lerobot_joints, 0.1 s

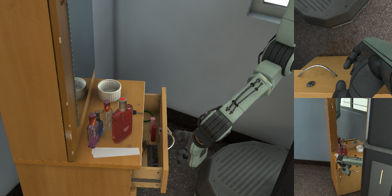R joints -92 6 74 -26 -86 -90, 216 380 95, 89 1 -46, -46 -12 -88, 18, tips 22 30 129, 23 82 130, 8 52 90, -13 49 80. Torso joints 558. Camera -312 1089 967, 55 -57 -61, -69 -72 5
{"j1.pos": -91.8, "j2.pos": 6.3, "j3.pos": 74.0, "j4.pos": -25.8, "j5.pos": -85.8, "j6.pos": -89.9, "grip.pos": 15, "thumb_x.pos": 22.5, "thumb_y.pos": 30.2, "thumb_z.pos": 128.7, "index_x.pos": 23.0, "index_y.pos": 81.9, "index_z.pos": 130.4, "middle_x.pos": 7.8, "middle_y.pos": 52.3, "middle_z.pos": 90.0, "ring_x.pos": -13.0, "ring_y.pos": 48.6, "ring_z.pos": 79.9, "t1.pos": 558.5}

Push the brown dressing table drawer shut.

{"j1.pos": -91.7, "j2.pos": 6.0, "j3.pos": 75.3, "j4.pos": -25.6, "j5.pos": -86.6, "j6.pos": -90.4, "grip.pos": 16, "thumb_x.pos": 22.5, "thumb_y.pos": 30.1, "thumb_z.pos": 128.4, "index_x.pos": 22.7, "index_y.pos": 81.6, "index_z.pos": 130.6, "middle_x.pos": 7.8, "middle_y.pos": 53.0, "middle_z.pos": 89.6, "ring_x.pos": -13.0, "ring_y.pos": 48.6, "ring_z.pos": 79.9, "t1.pos": 533.9}
